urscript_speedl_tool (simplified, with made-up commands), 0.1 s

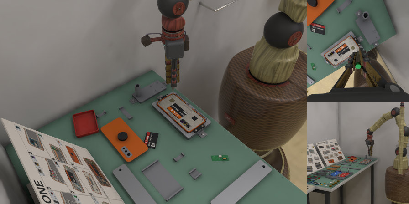R 42 623 697, 2 100 0, -10 0 100, 10. Base. Camera 1567, -3 72 69, 100 4 0

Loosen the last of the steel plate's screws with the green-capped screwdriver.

speedl(in_tool([0.003, -0.001, 0.006, -0.01, 0.07, 2.06]), a=5)
rq_move(255)
set_base([0.000, 0.000, 0.00])
